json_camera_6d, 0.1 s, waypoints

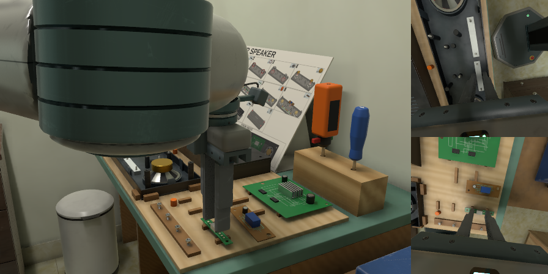R 18 133 641, 0 95 31, 45 27 -85, 32. L -222 31 1004, 0 95 31, -90 14 -42, 20. Base. Camera 1167, -1 -95 -31
{"right": {"position": [0.018, 0.133, 0.641], "rotation": [0.894, -0.140, 0.425, 0.447, 0.274, -0.851], "gripper": 0.032}, "left": {"position": [-0.222, 0.031, 1.004], "rotation": [0.446, 0.281, -0.850, -0.895, 0.140, -0.423], "gripper": 0.020}, "base": [0.000, 0.000, 0.000]}

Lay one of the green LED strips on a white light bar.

{"right": {"position": [0.017, 0.142, 0.644], "rotation": [0.898, -0.140, 0.418, 0.441, 0.274, -0.855], "gripper": 0.032}, "left": {"position": [-0.221, 0.031, 1.004], "rotation": [0.446, 0.272, -0.853, -0.895, 0.139, -0.424], "gripper": 0.020}, "base": [0.000, 0.000, 0.000]}
